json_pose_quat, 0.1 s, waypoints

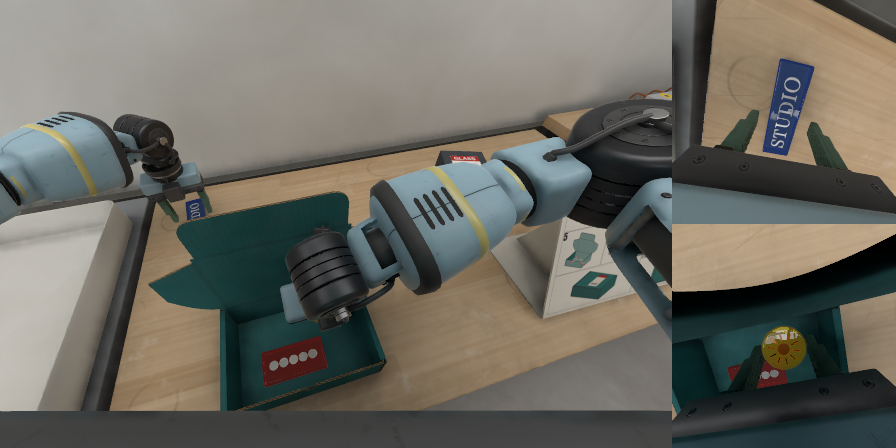R 371 24 874, 25 7 -97, 28 -96 1, 57. L 626 357 840, 0 0 -100, 40 -92 0, 68. Base. Head 0 50. Camera 186 0 1317, 64 0 -77, 0 -100 0
{"right": {"position": [0.371, 0.024, 0.874], "rotation": [0.016, -0.981, -0.142, -0.128], "gripper": 0.057}, "left": {"position": [0.626, 0.357, 0.840], "rotation": [0.000, -0.979, -0.203, 0.000], "gripper": 0.068}, "base": [0.000, 0.000, 0.000], "head": [-0.001, 0.873]}

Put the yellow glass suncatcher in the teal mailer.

{"right": {"position": [0.371, 0.024, 0.829], "rotation": [0.019, -0.982, -0.137, -0.130], "gripper": 0.053}, "left": {"position": [0.626, 0.357, 0.818], "rotation": [0.000, -0.979, -0.203, -0.001]}, "base": [0.000, 0.000, -0.001], "head": [-0.001, 0.865]}
